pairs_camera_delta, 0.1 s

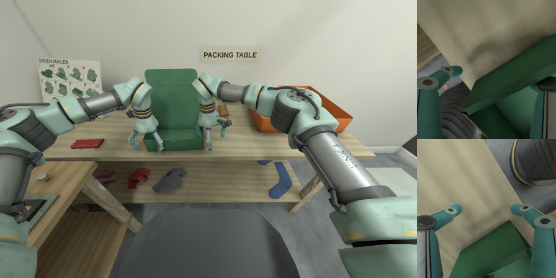R 13 -1 632, 10 75 66, -91 33 -24, 97, tips 0 -56 147, 49 28 146, -47 34 146. L -257 22 614, -11 74 66, 3 -66 75, 97, tips 0 56 146, 48 -28 146, -49 -29 147. Base. Head 0 42. Camera 457, 0 -74 -67

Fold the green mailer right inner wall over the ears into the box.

R: position x=-8 y=-2 z=+5 rotation rx=+0.1 ry=+1.8 rz=+0.2 grip=-17 thumb thumb_x=+0 thumb_y=+0 thumb_z=+0 index index_x=+0 index_y=+0 index_z=+0 middle middle_x=+16 middle_y=-30 middle_z=-3 | L: position x=+7 y=-1 z=+5 rotation rx=-0.2 ry=-2.0 rz=-1.1 grip=-2 thumb thumb_x=+0 thumb_y=-1 thumb_z=+1 index index_x=+0 index_y=+0 index_z=+0 middle middle_x=+2 middle_y=+2 middle_z=+0 | base forward=+0 left=+0 turn_left=+0.0 | head pan=+0.2 tilt=+0.0
